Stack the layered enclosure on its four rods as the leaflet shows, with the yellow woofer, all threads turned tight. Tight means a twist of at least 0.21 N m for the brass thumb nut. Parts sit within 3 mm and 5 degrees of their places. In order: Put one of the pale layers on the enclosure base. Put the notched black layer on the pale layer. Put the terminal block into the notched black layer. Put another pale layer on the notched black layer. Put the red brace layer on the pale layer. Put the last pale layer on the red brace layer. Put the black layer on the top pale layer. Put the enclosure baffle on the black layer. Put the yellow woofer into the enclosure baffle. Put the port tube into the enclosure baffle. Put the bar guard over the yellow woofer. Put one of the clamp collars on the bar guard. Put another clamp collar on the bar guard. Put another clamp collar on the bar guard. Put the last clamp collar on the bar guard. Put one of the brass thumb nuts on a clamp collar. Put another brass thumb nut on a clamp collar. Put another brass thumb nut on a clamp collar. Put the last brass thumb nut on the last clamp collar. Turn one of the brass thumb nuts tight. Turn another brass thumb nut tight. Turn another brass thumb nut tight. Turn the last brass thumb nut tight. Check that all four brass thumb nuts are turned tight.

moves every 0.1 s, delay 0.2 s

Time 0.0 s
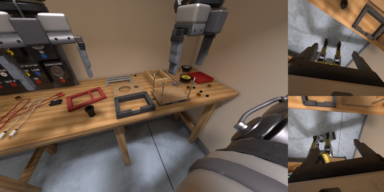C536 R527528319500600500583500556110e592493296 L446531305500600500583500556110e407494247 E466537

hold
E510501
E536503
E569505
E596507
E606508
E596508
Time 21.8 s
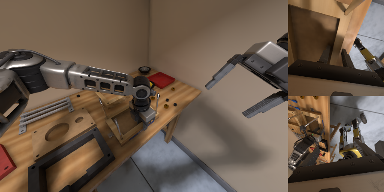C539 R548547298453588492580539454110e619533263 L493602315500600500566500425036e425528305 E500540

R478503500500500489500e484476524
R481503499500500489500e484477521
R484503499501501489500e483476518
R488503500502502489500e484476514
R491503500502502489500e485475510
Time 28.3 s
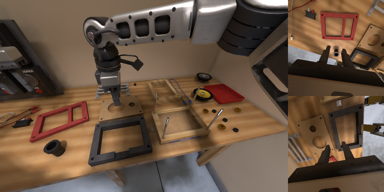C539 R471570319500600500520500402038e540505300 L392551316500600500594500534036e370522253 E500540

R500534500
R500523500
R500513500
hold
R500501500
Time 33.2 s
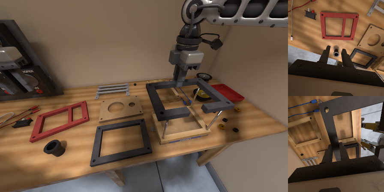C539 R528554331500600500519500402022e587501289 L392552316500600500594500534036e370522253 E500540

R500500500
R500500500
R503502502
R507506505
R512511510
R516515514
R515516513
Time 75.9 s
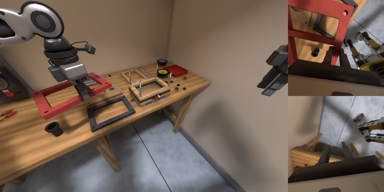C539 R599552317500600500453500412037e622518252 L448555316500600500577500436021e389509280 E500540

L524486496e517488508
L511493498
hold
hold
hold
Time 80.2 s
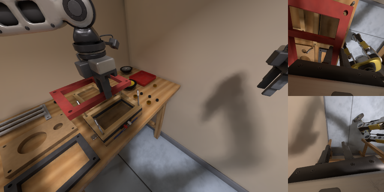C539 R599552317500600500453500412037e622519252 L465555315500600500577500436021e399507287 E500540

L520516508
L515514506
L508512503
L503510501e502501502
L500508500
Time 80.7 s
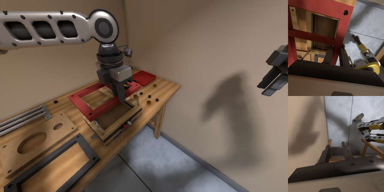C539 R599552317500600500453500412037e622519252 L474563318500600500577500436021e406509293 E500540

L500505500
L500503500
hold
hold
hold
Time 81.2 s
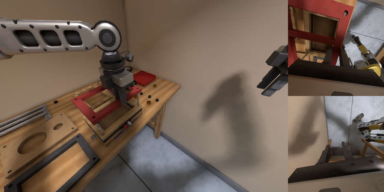C539 R599552317500600500453500412037e622519252 L474566318500600500577500436021e406510294 E500540

L500502500
L500505500
L499511500500501500500
L499514500
L499513500
L500510500
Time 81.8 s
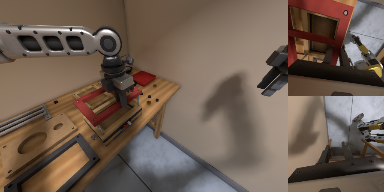C539 R599552317500600500453500412037e622519252 L474571318500600499576499436021e406513294 E500540

hold
L500501500
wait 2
L500503500
L500509500
L500517500
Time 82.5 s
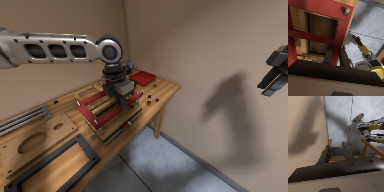C539 R599552317500600500453500412037e622519252 L474574318500600500577499436021e406514295 E500540

L500522500e501506502
L500524499
L500522500
L500516500
L500510500
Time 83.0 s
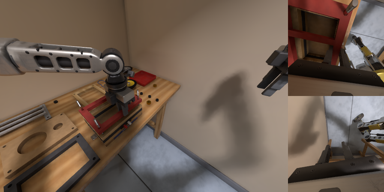C539 R599552317500600500453500412037e622519252 L474584318500600499576499436021e406519296 E500540

L500504500
hold
hold
L499501500500500500515
hold
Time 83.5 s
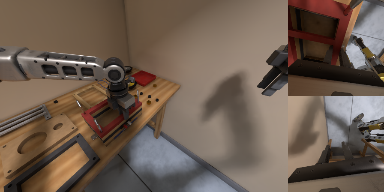C539 R599552317500600500453500412037e622519252 L474588318500600500577500436021e406520297 E500540

L500500500
hold
hold
L500500500
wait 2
L499492500
L497483502500502500500
L489476506500507500500
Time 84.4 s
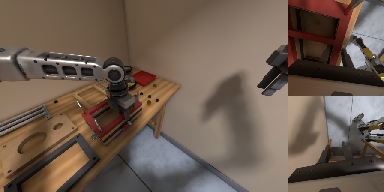C539 R599552317500600500453500412037e622519252 L474588318500600500577500436036e406519296 E500540

L478475512500513500500
L464484520500521500500
L452494527500528500500e474504483
L445502531500532500500e475507483
L442506532500535500500e478510484
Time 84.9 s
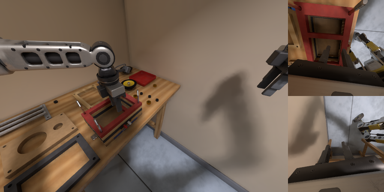C539 R599552317500600500453500412037e622519252 L461577325500600500558500419036e396518290 E500540

L441507532500536501500e483510487
L441507532500536501500
L441507532501536500500
L442507532501535500500
L444507532501534501500
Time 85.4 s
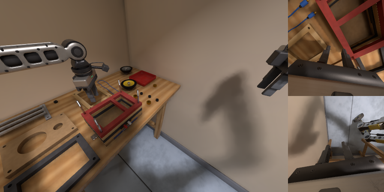C539 R599552317500600500453500412037e622519252 L429580343500600499497499400036e387524284 E500540

L448510530501532501500e507506509
L460515524500526501500e509506508
L472518516501518501500
L486517509501510500500
L495513504501504500500
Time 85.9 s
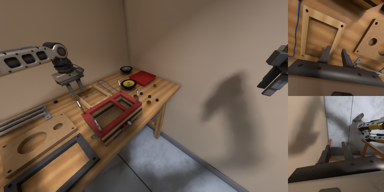C539 R599552317500600500453500412037e622519252 L402587357500600499445499417036e390529287 E500540

L500507502
hold
hold
hold
L500505501
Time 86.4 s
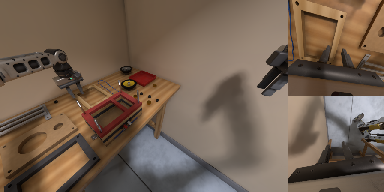C539 R599552317500600500453500412037e622519252 L400591359500600500440500420036e391530287 E500540

L501510501500501500500
L501517501
L500522502
L500524502
L500523500
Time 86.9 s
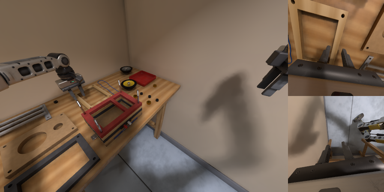C539 R599552317500600500453500412037e622519252 L400598360500600500439500421036e392534288 E500540

L500517500
L500511500
hold
hold
L500500500500500500463
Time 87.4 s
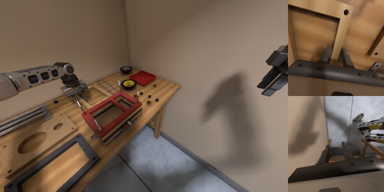C539 R599552317500600500453500412037e622519252 L400606360500600500439500421036e393537289 E500540

hold
hold
hold
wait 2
L501493500
Re500501500 L502484499500499500500e498489499
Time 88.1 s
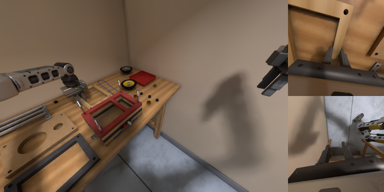C539 R599552317500600500453500412037e622519252 L400606360500600500439500421021e393537289 E500540

L506469496500496500500
L511458492500492500500
L520453486501487499500
L527454481501482499500
L532455477500478500500e492478489
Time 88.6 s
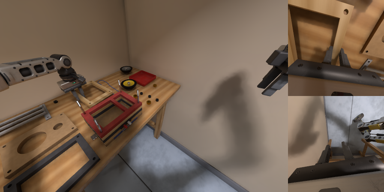C539 R599552317500600500453500412037e622519252 L404592357499600500447499415021e389529286 E500540

L535456474499476500500e495477490
L537457473500475499500
L537458473500474499500
L539461472500473499500
L542466471500472499500
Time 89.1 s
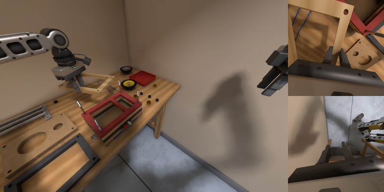C539 R599552317500600500453500412037e622519252 L422568344500600500488500401021e386518281 E500540

L544474469499470499500e508482501
L547480467499469500500e511481503
L549485465500468500500e514481505
L548488466500468500500e516481506
L541492471500472499500
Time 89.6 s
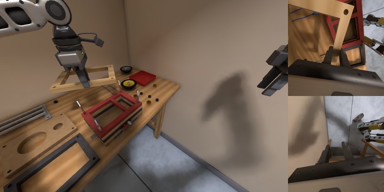C539 R599552317500600500453500412037e622519252 L445553327499600500543500410021e391508282 E500540

L533497477500478499500
L522502485500486499500
L512506492500492500500
L505507497
L502507500
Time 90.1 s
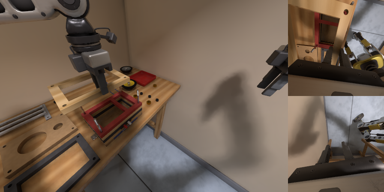C539 R599552317500600500453500412037e622519252 L463551314500600500576500435021e397503284 E500540

L500505500
L500502500
L500500500
hold
hold
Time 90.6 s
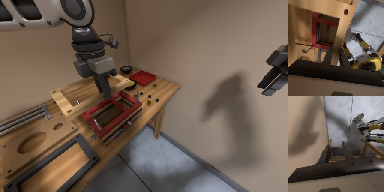C539 R599552317500600500453500412037e622519252 L464554314500600500577500436021e397504285 E500540

L504502502
L509506504
L516511507
L520515509
L518515509e517501512
L514514506e513500508
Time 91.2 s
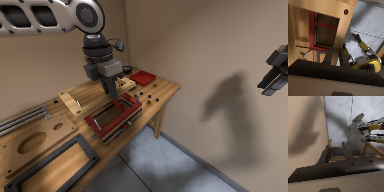C539 R599552317500600500453500412037e622519252 L470558316500600499577500436021e403505290 E500540

L507512503
L502510501
L500508500
L500505500
L500502500
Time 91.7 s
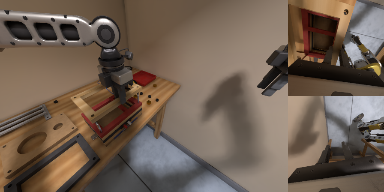C539 R599552317500600500453500412037e622519252 L474565318500600500577500436021e406506292 E500540

hold
hold
hold
L500502500
L500506500
L500511500
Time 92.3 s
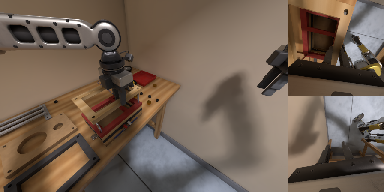C539 R599552317500600500453500412037e622519252 L474566318500600500577500436021e406507293 E500540

L500514500
L500514500500499500500
L499510500
L500506499
hold
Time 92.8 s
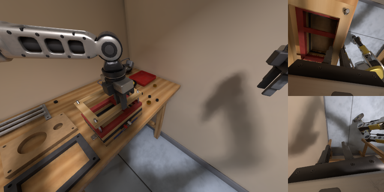C539 R599552317500600500453500412037e622519252 L474573318500600500577500436021e406510294 E500540

L500499500
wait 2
L500502500
L500506500
L500511500
L500516500
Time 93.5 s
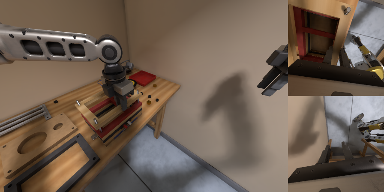C539 R599552317500600500453500412037e622519252 L474574318500600499577499436021e406511294 E500540

L500518500
L500516500e501504502
L500511500
L500506500
hold
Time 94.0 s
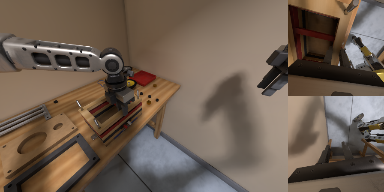C539 R599552317500600500453500412037e622519252 L474583318501600499577499436021e406514295 E500540

hold
L500501500500500500515
hold
hold
hold
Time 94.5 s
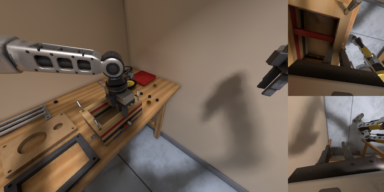C539 R599552317500600500453500412037e622519252 L474584318500600499577499436036e406515296 E500540

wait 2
R490500501500499500500 L499493500
R478500502500497500500 L498484501500499500500
R460500504500494500500 L491474504500496500500
R445500506500493500500 L482469507500492500500
R436500507500492500500e482478528 L469470512500487500500
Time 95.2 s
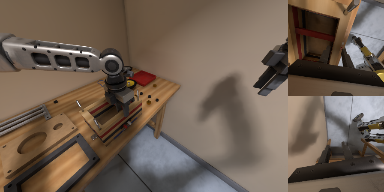C539 R592552318500600500456500410037e620517256 L473579318500600499578499437036e405512294 E500540

R433500507500491500500 L458474517500482501500
R433500507500491501500 L451479521500479501500e476495479
R433501507500491501500 L447483522500477500500e477497479
R433500507500491501500 L445483523500476500500e479500481
R432500507500491500500 L444483523500476500500e483501484
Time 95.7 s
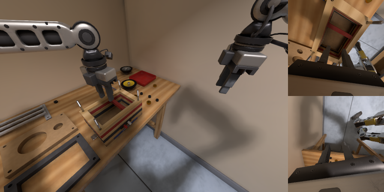C539 R557552322500600500471500404037e607505274 L452565327500600500593500464036e392509283 E500540

R433500507500491500500 L445484522500476501500e488501487
R433501508500491501500 L445484522500476501500e492500490
R433500508501491501500 L447484522500477501500e496498494
R434500507501491501500 L452485520501479501500
R435500507500491501500 L465489514501485501500
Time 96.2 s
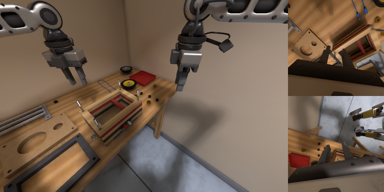C539 R520552325500600500488500401037e580498292 L422555339500600499600500510036e386509277 E500540

R440500507500492501500 L479494509500491500500
R455500505501494500500 L490497505500496500500
R472500504501496500500
R488499502
R497500501 L501500500500500501500
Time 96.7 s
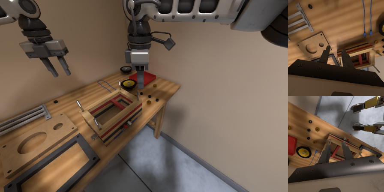C539 R490552328501600500502500400037e555500299 L408551345501600500595500530036e387509277 E500540

hold
hold
hold
B500500506
B500500515
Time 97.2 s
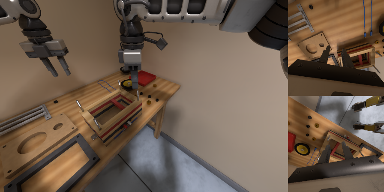C539 R488552329500600500503500400037e554500299 L408551345500600500595500530036e387509277 E500540

B500500526
B500500537
L499500499 B500500547
R499500500 B500500555
B500500562
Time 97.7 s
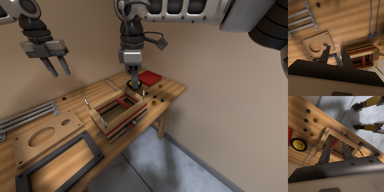C539 R488552329500600500503500400037e554500299 L408551345500600500595501530036e386509277 E500540

R499500500500499500500 L499500500 B500500568
L499500500500499500500 B500500573
B500500576
B500500578
B500500578
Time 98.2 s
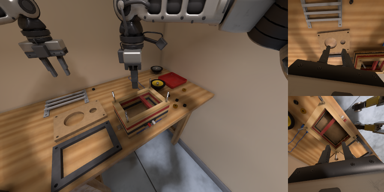C539 R488552329500600500504500400037e551500300 L408551345500600500595500530036e385509274 E500540

B500500576
B500500573
B500500569
B500500563
B500500556
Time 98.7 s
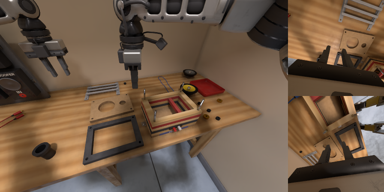C539 R488552329500600500504500400037e551500300 L408551345500600500595500531036e385509274 E500540

B500500547
L501500500 B500500538
R501500500 B500500528
L501500501500501500500 B500500518
R502500500 L502500501
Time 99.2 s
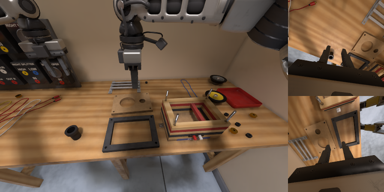C539 R488552329500600500504500400037e553500299 L408551345500600500595500531036e386509277 E500540

hold
R501500500500501500500
hold
hold
hold
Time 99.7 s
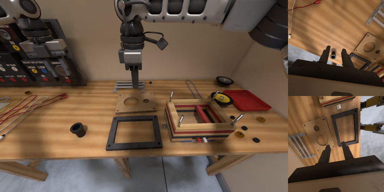C539 R488552329500600500503500400037e554500299 L408551345500600500595500530036e386509277 E500540

hold
R500508500
R500518500
R500534500500499500500
R499547500
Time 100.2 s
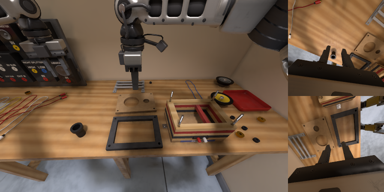C539 R488555329500600500503500400037e554500299 L408551345500600500595500530036e387509277 E500540

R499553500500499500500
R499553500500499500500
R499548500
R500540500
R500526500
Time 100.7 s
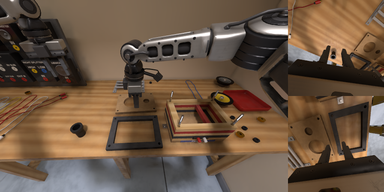C539 R488583329500600500505500400037e554514304 L408551345500600500595500530036e387509277 E500540

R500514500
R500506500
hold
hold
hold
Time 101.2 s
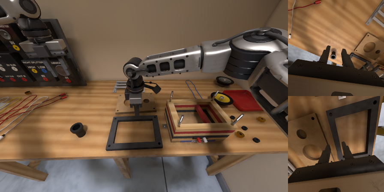C539 R488591329500600500505500400037e553518305 L408551345500600500595500530036e387509277 E500540

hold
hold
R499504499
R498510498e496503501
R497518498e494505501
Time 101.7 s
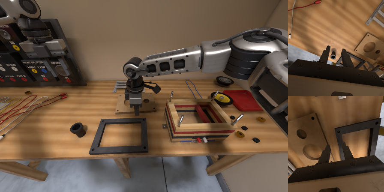C539 R488592329500600500505500400037e553518305 L408551345500600500595500530036e387509277 E500540

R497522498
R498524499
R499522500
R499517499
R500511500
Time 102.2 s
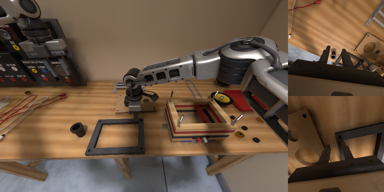C539 R486603328500600500505500400037e550523306 L408551345500600500595500530036e387509277 E500540

R500512500500500500463
hold
hold
hold
hold
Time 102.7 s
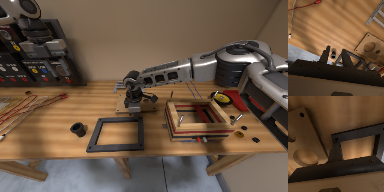C539 R486603328500600500505500400000e550524307 L408551345500600500595500530036e386509278 E500540

hold
R501513500500500500538
hold
R502513498499500500500
R502513499
R502511499
